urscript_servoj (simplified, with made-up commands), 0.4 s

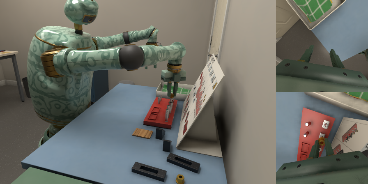R joints 115 18 -98 73 -113 105 -85, 613 -91 85, 0 0 -100, 96 27 0, 19. L joints 116 50 -86 107 142 -122 36, 514 236 144, 0 -1 -100, -90 -44 0, 55. Torso joints 185. Base. Camera 467 -986 430, -2 93 -36, 100 3 2
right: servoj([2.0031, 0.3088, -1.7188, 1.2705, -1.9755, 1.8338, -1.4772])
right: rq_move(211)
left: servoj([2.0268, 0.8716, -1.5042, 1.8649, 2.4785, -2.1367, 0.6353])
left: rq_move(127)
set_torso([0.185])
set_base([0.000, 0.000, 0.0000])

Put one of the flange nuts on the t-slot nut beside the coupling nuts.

right: servoj([1.9899, 0.3082, -1.7206, 1.2714, -1.9795, 1.8208, -1.4700])
right: rq_move(254)
